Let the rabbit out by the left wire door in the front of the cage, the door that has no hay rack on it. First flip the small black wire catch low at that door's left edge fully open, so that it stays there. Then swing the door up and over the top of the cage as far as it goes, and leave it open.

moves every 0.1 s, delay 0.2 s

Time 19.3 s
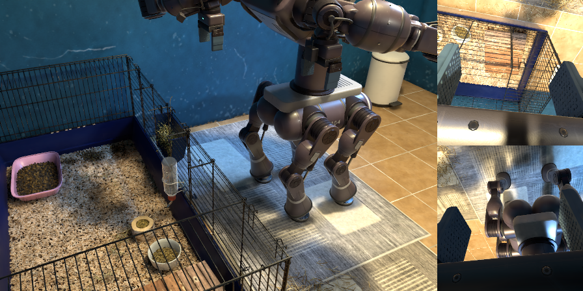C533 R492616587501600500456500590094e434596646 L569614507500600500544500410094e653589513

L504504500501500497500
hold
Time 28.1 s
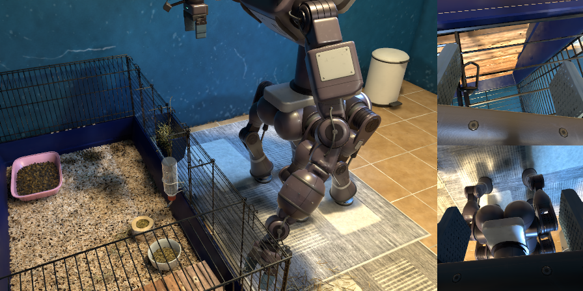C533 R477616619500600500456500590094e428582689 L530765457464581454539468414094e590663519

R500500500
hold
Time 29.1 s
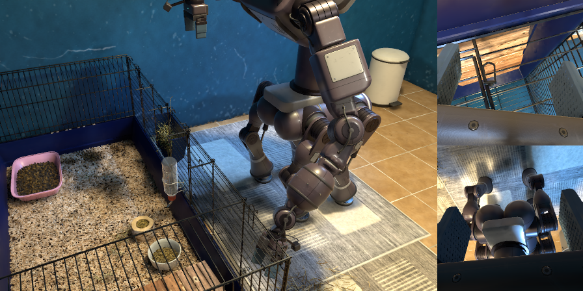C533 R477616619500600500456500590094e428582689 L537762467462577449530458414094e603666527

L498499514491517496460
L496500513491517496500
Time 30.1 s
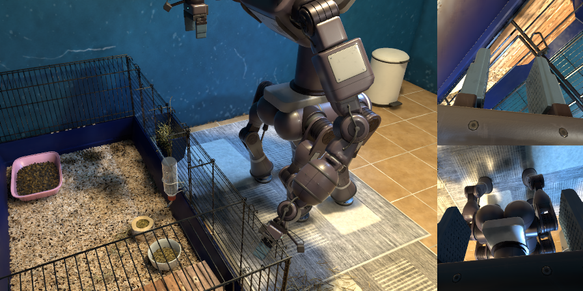C533 R477616619500600500456500590094e428582688 L534762479444569455472433431033e610668535

L485503506491517496500
L481504503492517495500
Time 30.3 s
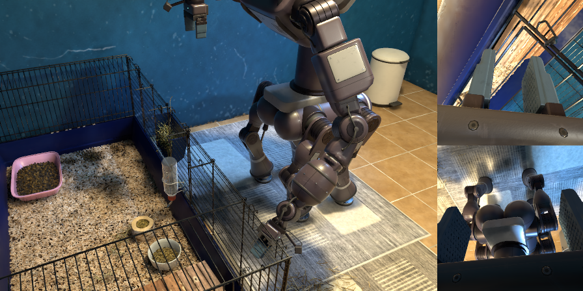C533 R477616619500600500456500590094e428582688 L531763481441568458462430439031e609668535

L479506502492516496500
L479505499493514496500
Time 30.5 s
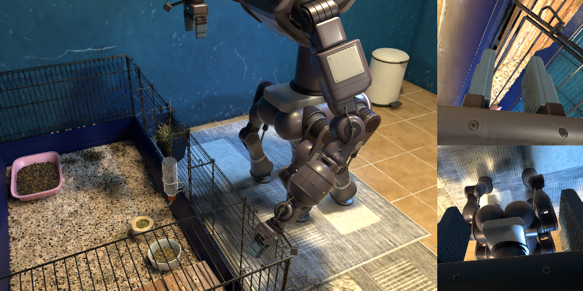C533 R477616619500600500456500590094e428582688 L528763482438568461453428449031e607669535

L482506501494512497500
L485503497495509498500
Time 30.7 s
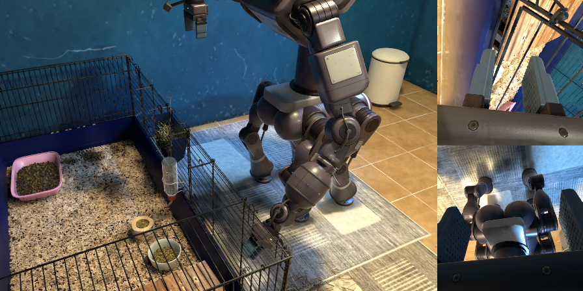C533 R477616619500600500456500590094e428582688 L524765482435567464446426459031e603670534

L490503501497506498500
hold
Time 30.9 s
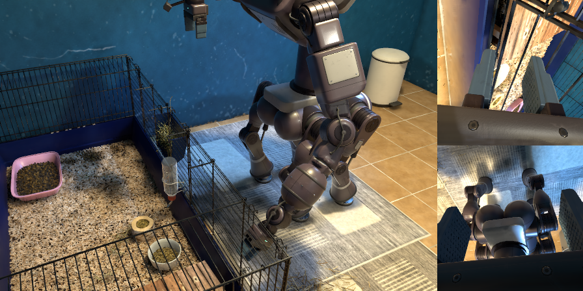C533 R477616619500600500456500590094e428582688 L520765482434567467441426467031e599670534

hold
hold
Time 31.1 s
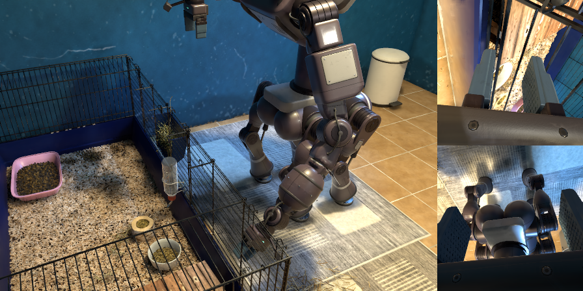C533 R477616619500600500456500590094e428582688 L518766482434568468439426470031e596671534

hold
L496504497
L492507496
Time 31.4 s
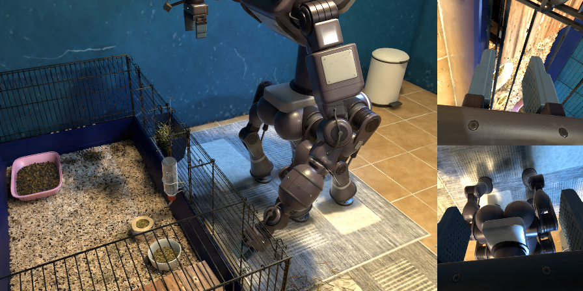C533 R477616619500600500456500590094e428582688 L518766482434568468439426470031e596671533

L489509495
R500500500 L491510496
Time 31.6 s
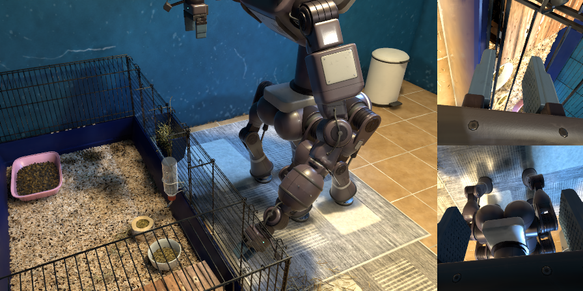C533 R477616619500600500456500590094e428582689 L518766481434568468439427470031e595671533

L493507497
L496505499
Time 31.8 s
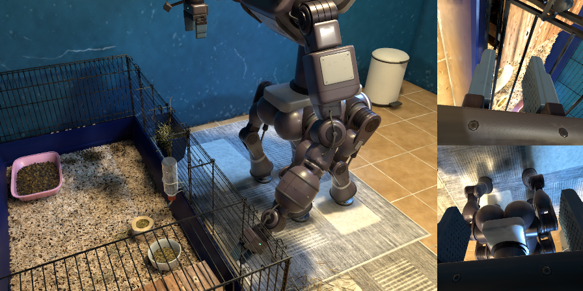C533 R477616619500600500456500590094e428582688 L516768480434568468439427470031e590673535

L501504500500501499500
L505504503501501497500
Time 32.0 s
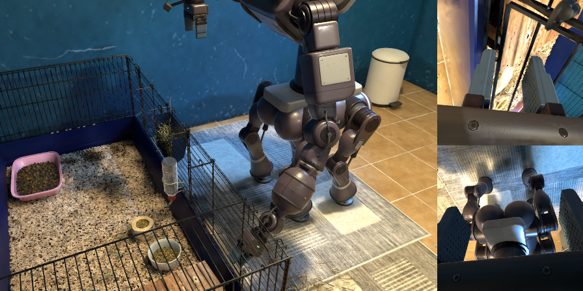C533 R477616619500600500456500590094e428582688 L514770480434568468439426470031e586674536

L510505505503500494500
L515505507504500492500
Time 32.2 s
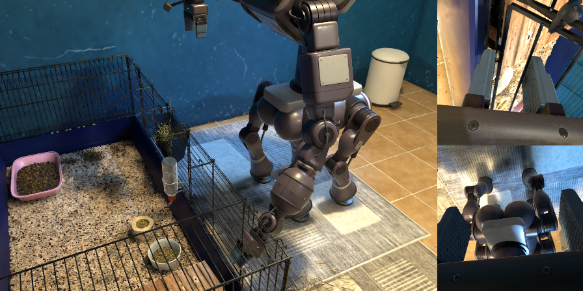C533 R477616619500600500456500590094e428582688 L514771480434568468439427470031e584674536

L526505512504500492500
L537503518504500493500
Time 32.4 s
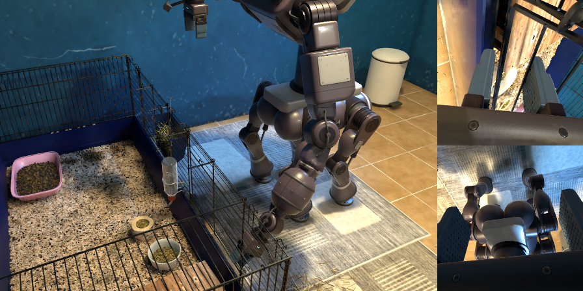C533 R477616619500600500456500590094e428582689 L515771481436571469436429469032e586672533

L546497522
L548489523500500500500
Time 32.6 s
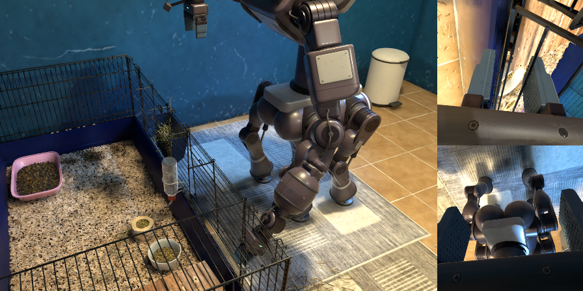C533 R477616619500600500456500590094e428582689 L520772482440575471433434467032e591669528

L549482524499500503500
L546476522498500505500
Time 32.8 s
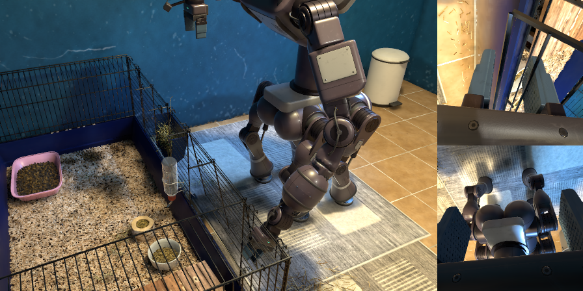C533 R477616619500600500456500590094e428582689 L528771487443577473430437466032e600665524

L543471521498500506500
L541467519497500507500
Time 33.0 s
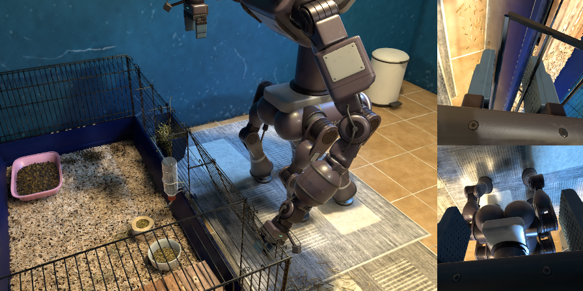C533 R477616619500600500456500590094e428582689 L539768492442576472431435467032e612663528

L539463518497501509500
L537460516497501511503e541496575
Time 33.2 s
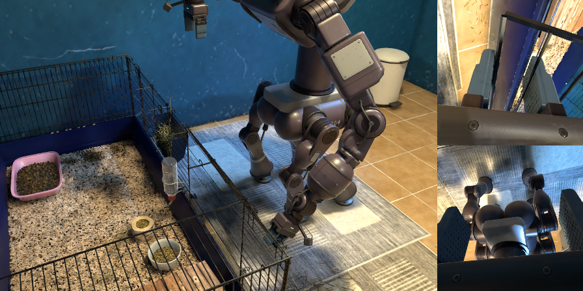C533 R477616619500600500456500590094e428582689 L548763496439574471433433468033e625660534

L535457515497502513500e532495575
L533454514497504513500e526489562
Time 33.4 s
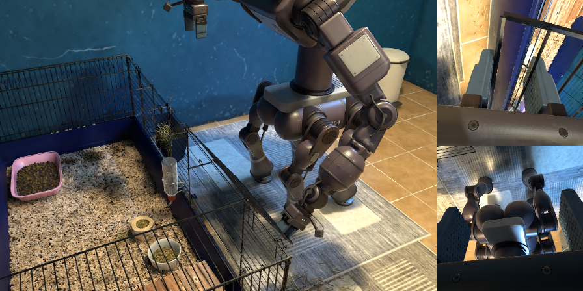C533 R477616618500600500456500590094e428582688 L556756501435570471437429470034e635658545

L530450512498505513500e524483547
L528449512499506513500e523479537
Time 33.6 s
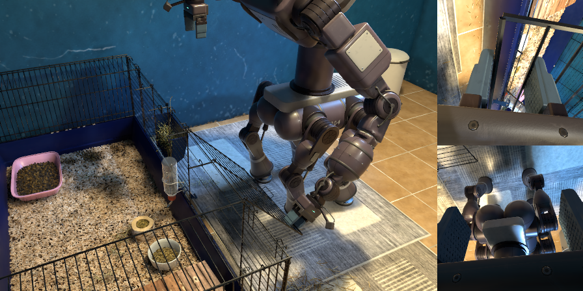C533 R477616619500600500456500590094e428582688 L564748505429564471442424472034e642657560

L524447510499506513497e521478529
L521446509498507513500
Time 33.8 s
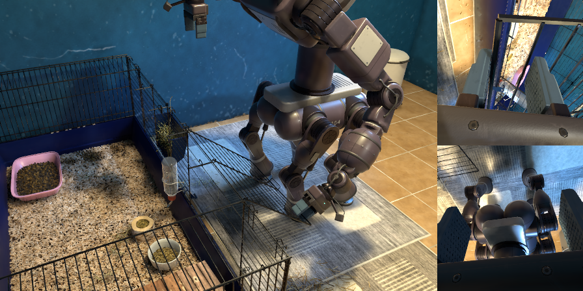C533 R477616618500600500456500590094e428582688 L571739508423558473448419475038e648653570

L518444508498506513500
L515443507497505514463
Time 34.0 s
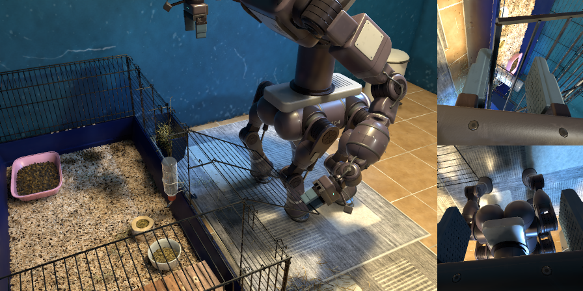C533 R477616619500600500456500590094e428582689 L577728511417551477454414477038e652648576

L512442506495504514500
L508442504494502514500
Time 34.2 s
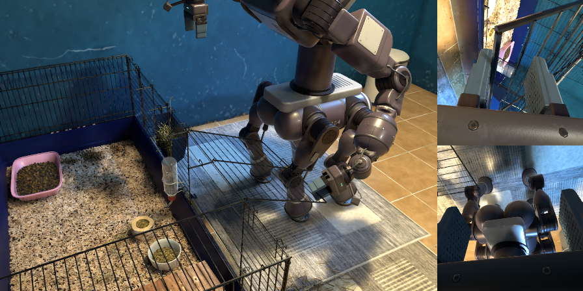C533 R477616619500600500456500590094e428582689 L581717513412544480460411481036e657643581

L507449503495501513500
L506458503495500512500
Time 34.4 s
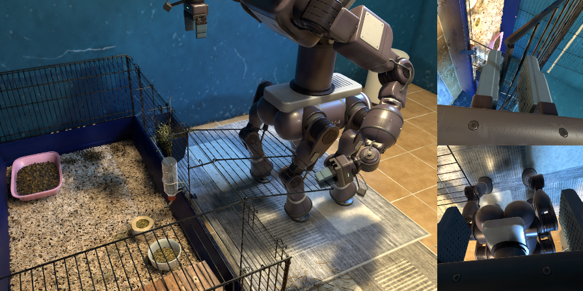C533 R477616619500600500456500590094e428582689 L584705514408535482468407485020e659639586

L505469502496500510500
L505478502498500507500
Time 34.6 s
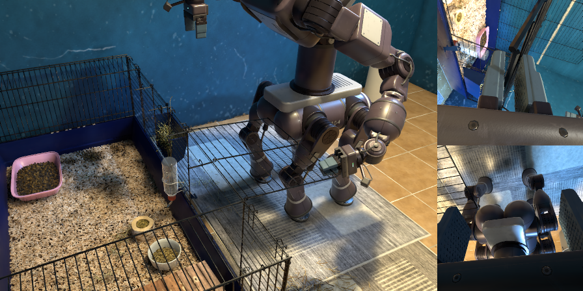C533 R477616619500600500456500590094e428582689 L585694515405525481477403489013e660636590

L504489502500499503500
hold
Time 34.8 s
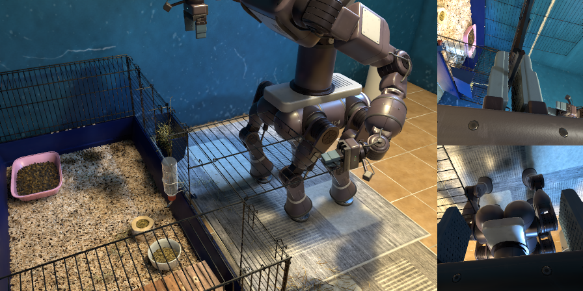C533 R477616619500600500456500590094e428582689 L585687515403516481486401493007e659636594

hold
L504500502
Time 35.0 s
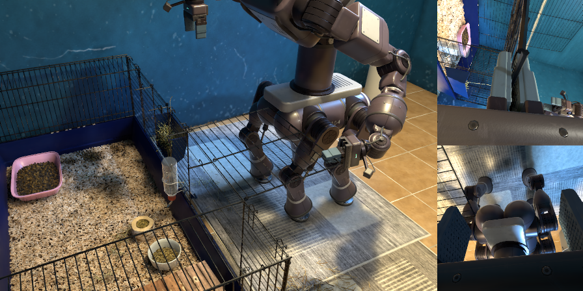C533 R477616618500600500456500590094e428582689 L585684515403513481488401494004e659636594

L504499502
L502493501499499502500
